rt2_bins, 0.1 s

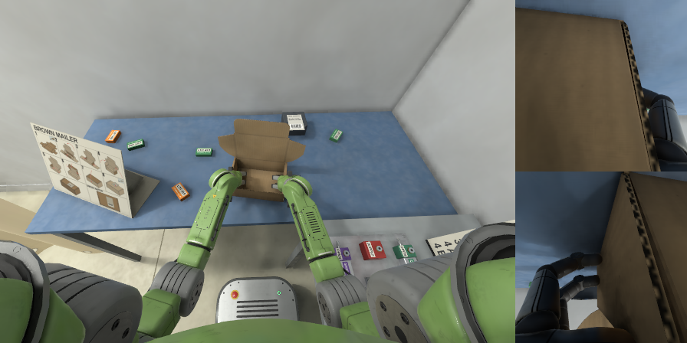R 556 -140 21, 63 0 -77, 2 100 1, 6, tips 19 -6 126, 18 17 128, -18 13 128, -18 -9 129. L 584 89 21, 61 -4 -79, 8 100 2, 5, tips 18 15 129, 18 -7 127, -18 -9 127, -18 13 129. Base. Head -2 56. Camera 101 -2 773, 56 -2 -83, -3 -100 0

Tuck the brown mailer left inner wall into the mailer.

0 128 128 128 128 128 128 254 128 128 128 128 128 128 128 128 128 128 128 128 128 128 130 129 128 122 255 128 131 129 128 126 129 128 125 130 128 132 130 128 128 128 128 128
